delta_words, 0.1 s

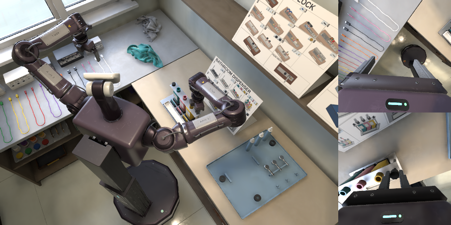R 91 1238 755, 0 100 0, 21 0 -98, 25. L -524 1010 1008, 0 100 0, 90 0 -44, 110. Base. Camera 2190, -5 86 52, 100 6 0

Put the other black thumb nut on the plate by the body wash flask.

R down 2 close 24 L right 0 tipaway 0 B500500500
